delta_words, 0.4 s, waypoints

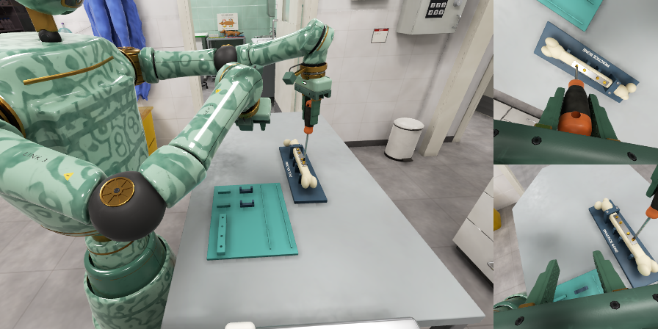R 6 275 621, 12 71 69, 99 -1 -17, 50. L 178 282 678, 5 100 1, -34 0 94, 33. Base. Camera 1345, -2 54 84, 100 3 0

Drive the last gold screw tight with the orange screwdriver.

R away 1 tipaway 0 L near 5 tipaway 2 cw 54 close 33 B500500500
